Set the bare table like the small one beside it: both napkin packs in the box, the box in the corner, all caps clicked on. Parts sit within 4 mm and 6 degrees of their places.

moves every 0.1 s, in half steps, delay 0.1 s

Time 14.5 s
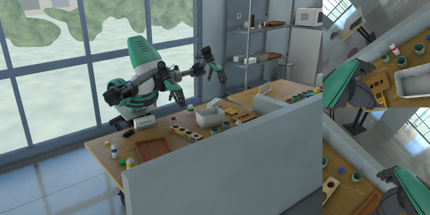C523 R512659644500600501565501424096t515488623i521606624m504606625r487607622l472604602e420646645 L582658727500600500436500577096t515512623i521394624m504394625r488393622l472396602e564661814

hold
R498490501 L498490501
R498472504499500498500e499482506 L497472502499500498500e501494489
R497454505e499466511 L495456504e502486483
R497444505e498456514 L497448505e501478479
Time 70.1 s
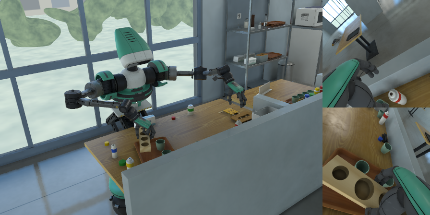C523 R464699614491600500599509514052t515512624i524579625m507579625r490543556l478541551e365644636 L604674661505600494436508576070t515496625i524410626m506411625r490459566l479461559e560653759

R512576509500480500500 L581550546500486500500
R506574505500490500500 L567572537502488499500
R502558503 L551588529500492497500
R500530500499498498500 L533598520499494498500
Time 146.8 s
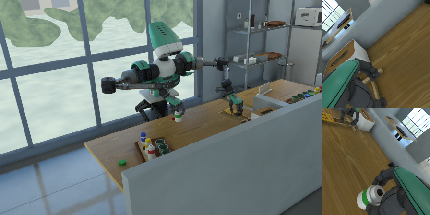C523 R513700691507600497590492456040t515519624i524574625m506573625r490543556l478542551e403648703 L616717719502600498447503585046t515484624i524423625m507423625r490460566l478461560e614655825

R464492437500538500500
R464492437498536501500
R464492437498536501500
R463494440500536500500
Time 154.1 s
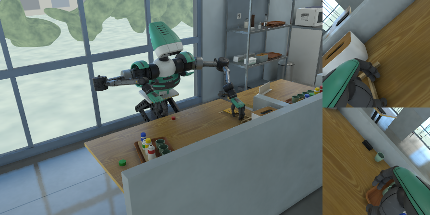C523 R485689678502600496577496436042t515519624i524575625m506575625r490540566l479539560e386650723 L620725721501600497447503585047t515484625i524423625m507423625r490460566l478461560e614656826

R520496548503464500500e502506499
R519496546503462500500e502502496
R519496546500462500500e505496494 Lt500501499
R520498548500462500500e507496489
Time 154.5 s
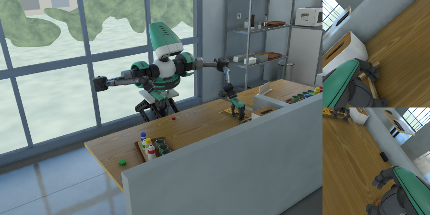C523 R490688688502600498592497460042t515519624i524575625m506575625r490540566l479539560e386650723 L620725721501600497447503585047t515484625i524423625m507423625r490460566l478461560e614657826

R520498548501462502500
R519500546501464502500
R519500546501464502500
R520498548501462502500
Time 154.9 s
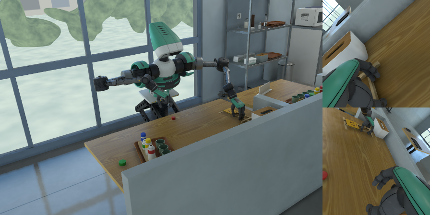C523 R494688699502600499599498487042t515519624i524575625m506575625r490540566l479539560e388650720 L620725721501600497447503585047t515485624i524423625m507423625r490460566l478461560e614656826

R521496547500462500500
R519498546500464500500
R519498546501464502500 Lt500499500
R520498548501462502500e527484466
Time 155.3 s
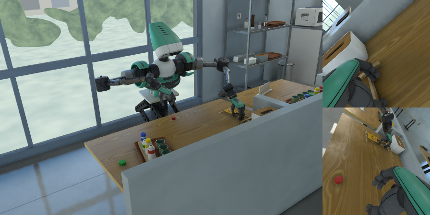C523 R498687709502600499599499516042t515519624i524575625m506575625r490540566l479539560e391648715 L620725721501600497447503585047t515485624i524423625m507423625r490460566l478461560e614656826

R520498548501462502500e531480465
R520500548501462502500
R519504546501462502500
R520514545500464500500
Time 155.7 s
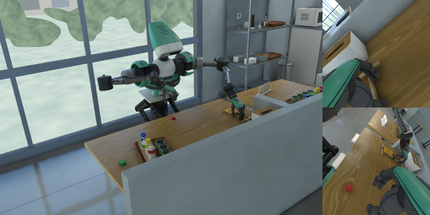C523 R503687720500600500590500544042t515519624i524575625m506575625r490540566l479539560e398645708 L620725721501600497447503585046t515484624i524423625m507423625r490460566l478461560e614656826

R520530545500464500500
R517558545501466502500
R514582537501470502500e542510470
R511596524500480500500e537516476
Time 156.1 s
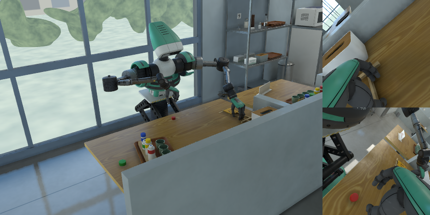C523 R507694730499600500575501566042t515519624i524575625m506575625r490540566l479539560e408645700 L620725721501600497447503585046t515484624i524423625m507423625r490460566l478461560e614656826

R508596514499488498500
R503582508
R500560503
R498532501500500500500
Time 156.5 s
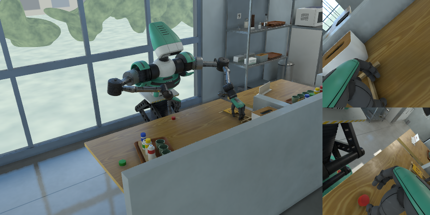C523 R509715733499600500567501574042t515519624i524575625m506575625r490540566l479539560e415649696 L620725721501600497447503585046t515484624i524423625m507423625r490460566l478461560e614656826

hold
R500500500
hold
R500502500
R500512497
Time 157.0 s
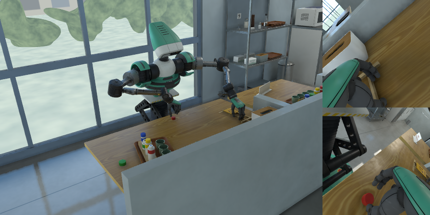C523 R508719734499600500567501574042t515519624i524575625m506575625r490540566l479539560e415651696 L620725721501600497447503585046t515484624i524423625m507423625r490460566l478461560e614656826

R499524496499500498500
R500530497 Lt500501501
R500526500
R500516500
